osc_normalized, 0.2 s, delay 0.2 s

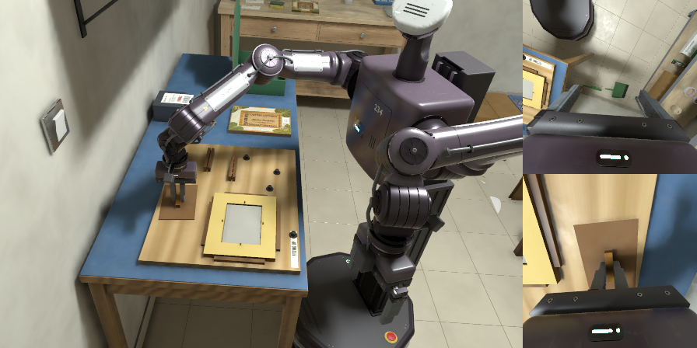R 643 -110 37, 0 -1 -100, 97 -23 0, 13. L 361 454 259, 0 0 -100, 0 100 0, 110. Base. Camera 711 820 874, -25 -74 -63, -96 28 6

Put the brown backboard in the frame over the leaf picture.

[-0.001, -0.006, 0.000, 0.000, 0.000, 0.000, 1.00, 0.000, 0.000, 0.000, 0.000, 0.000, 0.000, -1.00, 0.000, 0.000, 0.000]
